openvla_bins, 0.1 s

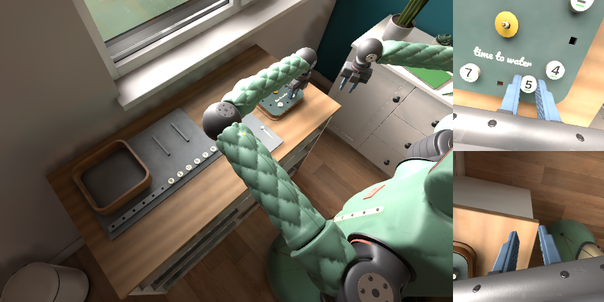R 541 -282 1163, -2 48 88, 92 36 -18, 30. L 308 -263 1204, -2 48 88, 76 -57 32, 23. Base. Camera 968, 1 -48 -88

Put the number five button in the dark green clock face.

128 128 128 128 128 128 70 128 128 128 127 128 128 76 128 128 128
